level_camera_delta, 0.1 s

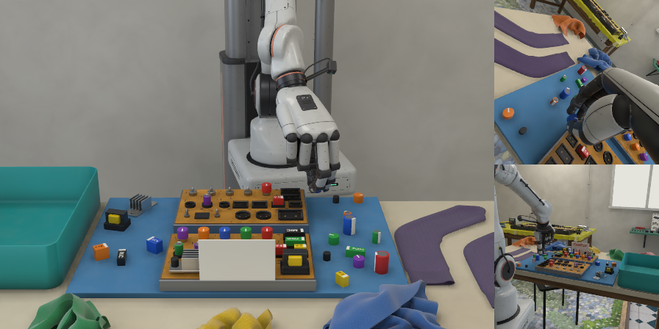R 135 588 1379, 0 100 -1, 36 -1 -93, 9, tips 21 52 176, 34 82 178, 8 82 177, -14 60 80, -31 59 72. Base. Camera 684, 0 37 93, 100 1 0

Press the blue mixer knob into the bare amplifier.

R475500510501484500491t503527489i497484494m500487494r500500500l501499501 B500500500
